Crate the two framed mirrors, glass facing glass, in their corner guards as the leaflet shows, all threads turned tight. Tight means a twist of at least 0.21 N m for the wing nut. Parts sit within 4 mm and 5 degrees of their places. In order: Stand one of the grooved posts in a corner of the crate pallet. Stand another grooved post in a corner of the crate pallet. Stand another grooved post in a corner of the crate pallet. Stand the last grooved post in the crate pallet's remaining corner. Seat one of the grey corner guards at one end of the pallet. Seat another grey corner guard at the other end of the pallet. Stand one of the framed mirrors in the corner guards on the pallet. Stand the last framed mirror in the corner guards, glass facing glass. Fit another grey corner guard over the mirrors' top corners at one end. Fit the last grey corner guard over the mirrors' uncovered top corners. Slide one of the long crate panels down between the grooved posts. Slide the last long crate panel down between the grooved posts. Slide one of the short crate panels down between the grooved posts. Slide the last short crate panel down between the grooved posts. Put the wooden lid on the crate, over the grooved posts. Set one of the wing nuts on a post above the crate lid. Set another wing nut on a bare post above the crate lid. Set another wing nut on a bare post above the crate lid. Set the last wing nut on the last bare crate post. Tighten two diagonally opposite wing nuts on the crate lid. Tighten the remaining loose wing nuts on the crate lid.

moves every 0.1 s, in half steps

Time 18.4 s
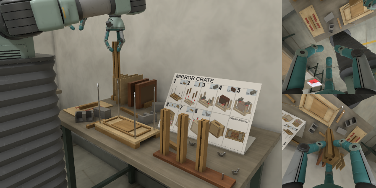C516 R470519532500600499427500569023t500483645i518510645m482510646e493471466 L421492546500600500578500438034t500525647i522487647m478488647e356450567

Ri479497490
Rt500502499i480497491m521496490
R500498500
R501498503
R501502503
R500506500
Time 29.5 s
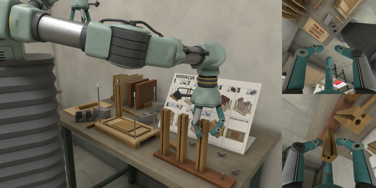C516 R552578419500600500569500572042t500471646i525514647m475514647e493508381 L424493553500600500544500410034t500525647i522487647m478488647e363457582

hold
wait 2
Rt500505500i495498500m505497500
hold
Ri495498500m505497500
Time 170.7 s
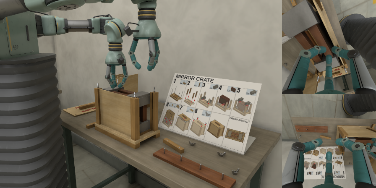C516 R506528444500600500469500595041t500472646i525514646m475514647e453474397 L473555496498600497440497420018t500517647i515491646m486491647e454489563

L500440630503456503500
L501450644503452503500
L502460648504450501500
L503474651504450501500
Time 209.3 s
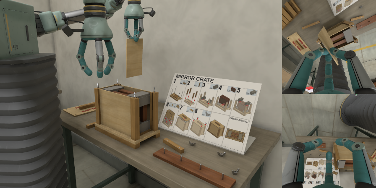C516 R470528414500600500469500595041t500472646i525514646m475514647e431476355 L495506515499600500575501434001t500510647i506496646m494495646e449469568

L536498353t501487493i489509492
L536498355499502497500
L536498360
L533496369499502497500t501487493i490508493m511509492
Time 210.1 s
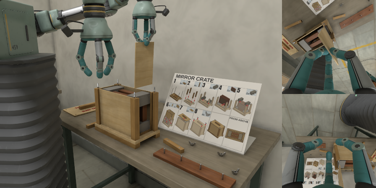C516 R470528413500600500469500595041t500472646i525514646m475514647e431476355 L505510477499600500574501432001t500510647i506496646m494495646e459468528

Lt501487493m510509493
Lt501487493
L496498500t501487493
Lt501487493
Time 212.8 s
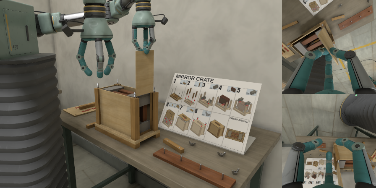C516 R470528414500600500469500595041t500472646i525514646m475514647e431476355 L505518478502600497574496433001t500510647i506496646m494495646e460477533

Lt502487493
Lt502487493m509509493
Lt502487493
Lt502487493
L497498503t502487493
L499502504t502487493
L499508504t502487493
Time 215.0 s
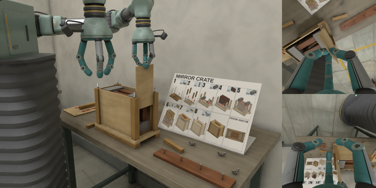C516 R470528414500600500469500595041t500472646i525514646m475514647e431476355 L504535478502600497574496433001t500511647i506496646m494496646e461487535

L497606503t502487493e497584503
L497606503499500497500t502487493
L497598503t502487493
L497580503t502487493
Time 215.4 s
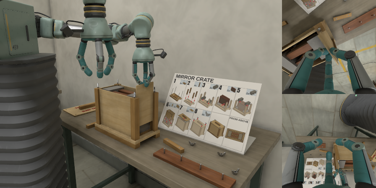C516 R470528414500600500469500595041t500472646i525514646m475514647e431476355 L505553478503600496574496433001t500511647i506496646m494496646e461501536

L496558500t502487493
L497540501t502487493
L497524501t502487493
L497512503t502487493
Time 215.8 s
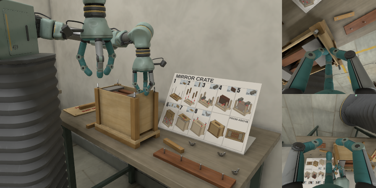C516 R470528414500600500469500595041t500472646i525514646m475514647e431476355 L504561478503600496574496433001t500511647i506496646m494496646e460507536

Lt502487493
Lt502487493i492508494
Lt502487493
Lt502487493
Rt500498501i501501501m499501500 Lt502487493
Rt500488504i511506504m489506503 Lt502487493
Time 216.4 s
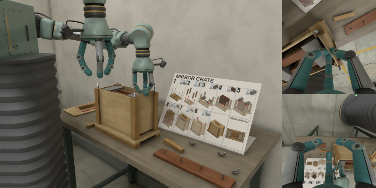C516 R470528414500600500469500595042t500471647i525515647m475515647e431476355 L504561478503600496574495433001t500511647i506496646m494496646e460508536

Rt500471505i527515505m473515504 Lt502487493
Rt500456501i539522501m461522501 Lt502487493
Rt500459497i537521497m463521497 Lt502487493
Rt500474495i524514495 Lt502487493
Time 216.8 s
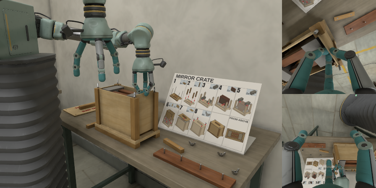C516 R470528414500600500469500595133t500425649i565537650m436537649e431476355 L504561478503600496574495433001t500511647i506496646m494496646e460508536

Rt500488496 Lt502487493
Lt502487493
Li493508494
Lt500491496i496505497m505506496
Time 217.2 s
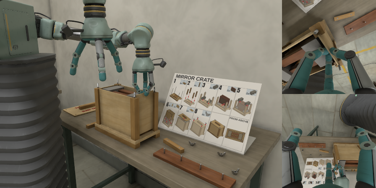C516 R470528414500600500469500595142t500418646i571541647m429541647e431476355 L504561478503600496574495433001t500511647i506496646m494496646e460508536

Lt500498499i500501499m500501499
Lt500501500i502500500m498500500
Lt500502500i503499500m497499500
Lt500503499i504498500m496498500
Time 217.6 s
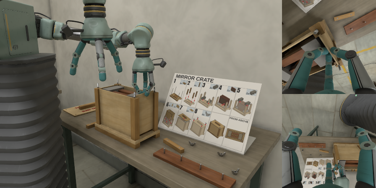C516 R470528414500600500469500595142t500418646i571541647m429541647e431476355 L504561478503600496574495433006t500513647i508495646m492495646e460508536

Lt500505499i507496500m494497500
Lt500505500i508496501m493497501
Lt500502500i508496501m493497501
L497492503i506496502m494497502
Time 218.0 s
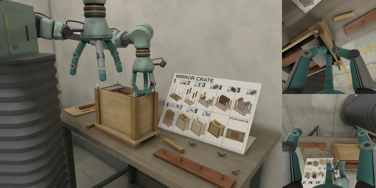C516 R470528414500600500469500595142t500418646i571541647m429541647e431476355 L504561478503600496574495433016t500518647i514493645m486493646e460508536

L497472503i505496502
L488452515i504496502m496497502
L467446543500500500500i499500500m500499500
L439456577m502501500
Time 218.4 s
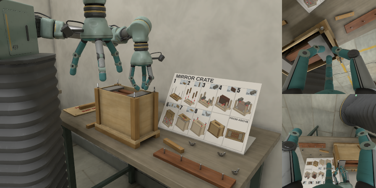C516 R470528413500600500469500595142t500418646i571541647m429541647e431476355 L501554482503600497574496433022t500517647i517490647m483490647e460504540

L417466606502500501500i497502499e472500620
L405472620501502503500
L401478625
L401480625501502503500
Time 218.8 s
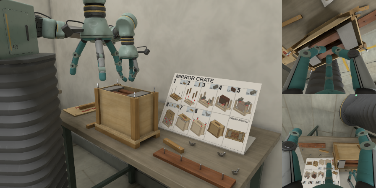C516 R470528414500600500469500595142t500418646i571541647m429541647e431476355 L486549502503600497574496433019t500517647i515491646m485491647e454504563

L400484623501502503500
L400486623
L399490624501502503500
L401494625501502503500
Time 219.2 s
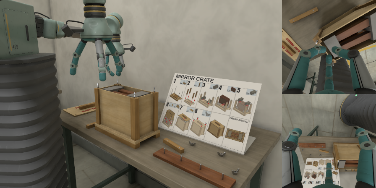C516 R470528414500600500469500595142t500418646i571541647m429541647e431476355 L468547524503600497573496432018t500517647i515491646m485492647e440502585

L401496625
L399500624501502503500
L400508623
L403522619503502503500
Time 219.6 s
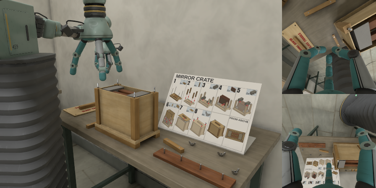C516 R470528414500600500469500595142t500418646i571541647m429541647e431476355 L451548546502600498572497431018t500517647i515491646m485492647e417500605

L408544613
L413564606502504501500
L420586598502504501500
L425598591
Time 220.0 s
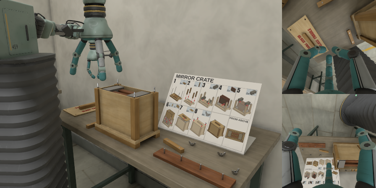C516 R470528414500600500469500595142t500418646i571541647m429541647e431476355 L436561565501600499571498429018t500517647i515491646m485492647e390496616

L429606586
L431608585502502501500
L432608583
L433606581
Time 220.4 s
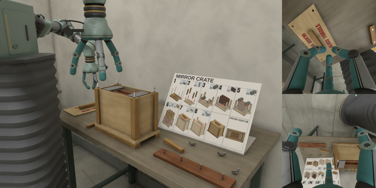C516 R470528414500600500469500595142t500418646i571541647m429541647e431476355 L425581580500600500570500429018t500517647i515491646m485492647e375490618

L437598577
L445584567500502500500
L458562548
L471540532
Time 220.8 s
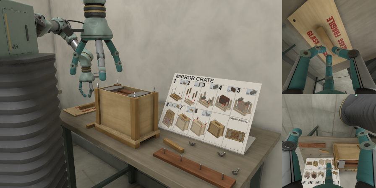C516 R470528414500600500469500595142t500418646i571541647m429541647e431476355 L416595592500600499570500428018t500517647i515491646m485492647e371488618

hold
L494504504
L496498499
hold
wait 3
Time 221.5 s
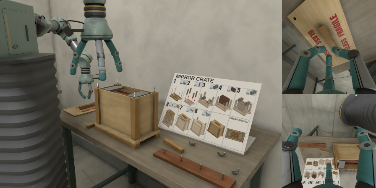C516 R470528414500600500469500595142t500418646i571541647m429541647e431476355 L414597593500600500570500428018t500517647i515491646m485492647e371488618

L500496496
L500496494
L500496494
hold
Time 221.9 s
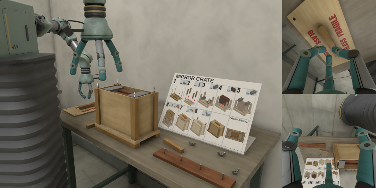C516 R470528414500600500469500595142t500418646i571541647m429541647e431476355 L415597592500600499570500428018t500517647i515491646m485492647e371488618

hold
L496516499t500503500i503499500m497498499
L496538499t500512500i510494500m490494499
L496558499t500514500i512493500m488493500
L498564499
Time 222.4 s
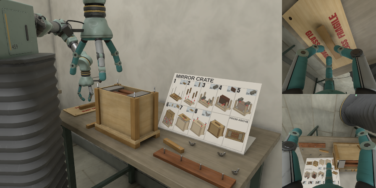C516 R470528414500600500469500595142t500418646i571541647m429541647e431476355 L414603592500600499570500428035t500526647i522487646m478488646e374492618

L498556499
L498544499
L499524497
hold
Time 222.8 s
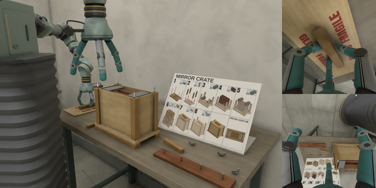C516 R470528414500600500469500595142t500418646i571541647m429541647e431476355 L415612593500600499570500428046t500531647i527484646m473485647e378498618

hold
hold
Lt500496500i497502500m504502500
Lt500489500i491505500m505503500
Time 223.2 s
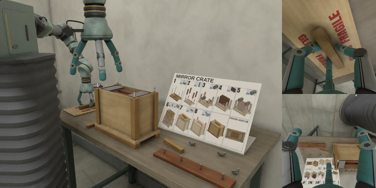C516 R470528414500600500469500595142t500418646i571541647m429541647e431476355 L415612592500600499569500428043t500529647i526485646m474485647e378498618

Li491505500
Lt500495500i496502500m505503500
Lt500501500i501500500m505503500
Lt500495498i496504498m505503498
